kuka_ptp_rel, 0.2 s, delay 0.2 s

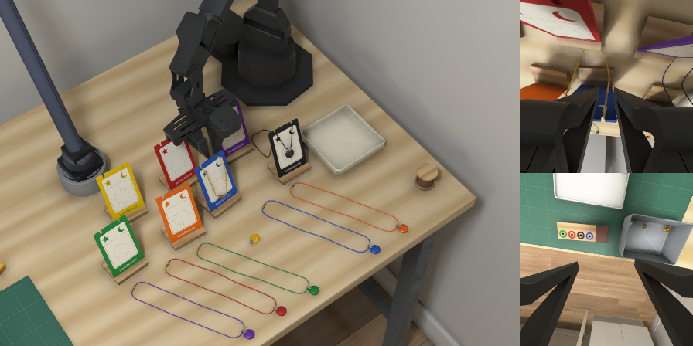R joints 1 -4 99 -1 86 -3, 396 -470 200, -2 -2 -100, -6 100 -2, 66. L joints 74 -6 123 -19 58 81, 200 180 101, 29 -3 -96, 4 100 -2, 17. Camera 1006 -452 1454, -42 40 -81, 70 71 -2

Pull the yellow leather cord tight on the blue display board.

L: PTP_REL {A1 0.05, A2 -0.05, A3 0.11, A4 -0.27, A5 -0.14, A6 0.11}
